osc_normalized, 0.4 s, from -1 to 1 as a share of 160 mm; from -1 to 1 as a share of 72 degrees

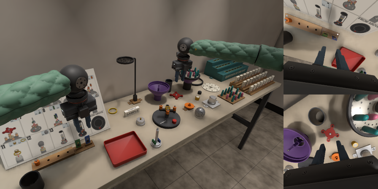R 897 -253 125, 0 0 -100, 6 -100 0, 33. L 620 322 133, 2 0 -100, 38 -93 0, 29. Camera 104 273 587, 80 -28 -54, -31 -95 4

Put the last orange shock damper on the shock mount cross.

[0.000, 0.003, 0.001, 0.000, 0.000, 0.000, 0.39, -0.121, 0.737, -0.044, -0.005, 0.010, -0.061, 0.47]
